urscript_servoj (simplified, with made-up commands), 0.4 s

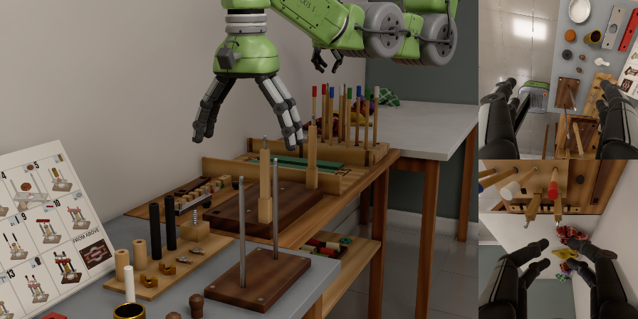R joints 30 53 5 51 119 115 105, 602 -610 1070, 1 -45 -89, 100 4 0, 27, tips 18 -22 147, 18 21 147, -18 21 147, -18 -22 147. L joints 70 14 72 31 108 161 -135, 253 667 1109, 0 0 -100, 99 11 0, 126, tips 18 74 147, 18 -74 147, -18 -74 147, -18 74 147. Torso joints 804. Base. Camera -150 1404 1301, 48 -84 -26, -87 -49 -2
right: servoj([0.5243, 0.9204, 0.0940, 0.8889, 2.0843, 2.0004, 1.8340])
right: rq_move(201)
right: set_thumb([0.018, -0.022, 0.147])
right: set_index([0.018, 0.021, 0.147])
right: set_middle([-0.018, 0.021, 0.147])
right: set_ring([-0.018, -0.022, 0.147])
left: servoj([1.2243, 0.2491, 1.2582, 0.5436, 1.8913, 2.8167, -2.3616])
left: rq_move(0)
left: set_thumb([0.018, 0.074, 0.147])
left: set_index([0.018, -0.074, 0.147])
left: set_middle([-0.018, -0.074, 0.147])
left: set_ring([-0.018, 0.074, 0.147])
set_torso([0.804])
set_base([0.000, 0.000, 0.0000])

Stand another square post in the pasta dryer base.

right: servoj([0.5321, 0.9275, 0.0620, 0.8681, 2.1179, 1.9360, 1.8964])
set_base([0.000, 0.000, -0.0001])
